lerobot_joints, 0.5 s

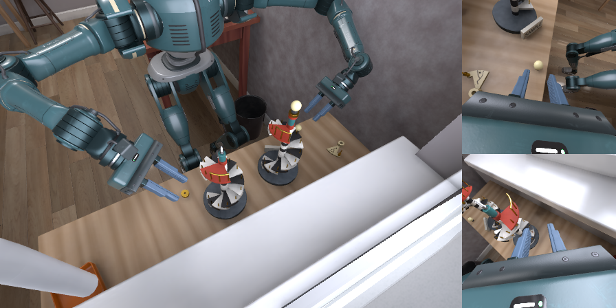R joints 100 68 -95 94 -70 48 -20, 580 -290 228, 56 50 -66, 66 -75 -1, 35. L joints 83 61 -98 84 -45 65 -87, 480 248 67, -4 -71 -71, -100 6 0, 37. Torso joints 302. Base. Camera 833 -307 677, -49 29 -82, 53 85 -1
{"right_j1.pos": 100.2, "right_j2.pos": 67.5, "right_j3.pos": -94.7, "right_j4.pos": 93.6, "right_j5.pos": -70.0, "right_j6.pos": 47.6, "right_j7.pos": -20.4, "right_grip.pos": 32, "left_j1.pos": 82.7, "left_j2.pos": 61.2, "left_j3.pos": -98.3, "left_j4.pos": 84.0, "left_j5.pos": -45.1, "left_j6.pos": 65.4, "left_j7.pos": -87.0, "left_grip.pos": 34, "t1.pos": 301.8, "forward.pos": 0.0, "left.pos": 0.0, "turn_left.pos": 0.0}

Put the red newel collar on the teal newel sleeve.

{"right_j1.pos": 100.5, "right_j2.pos": 70.8, "right_j3.pos": -102.5, "right_j4.pos": 99.9, "right_j5.pos": -97.8, "right_j6.pos": 36.8, "right_j7.pos": 14.5, "right_grip.pos": 32, "left_j1.pos": 82.7, "left_j2.pos": 61.2, "left_j3.pos": -98.3, "left_j4.pos": 84.0, "left_j5.pos": -45.2, "left_j6.pos": 65.4, "left_j7.pos": -87.0, "left_grip.pos": 34, "t1.pos": 301.9, "forward.pos": -0.2, "left.pos": -0.2, "turn_left.pos": 0.0}
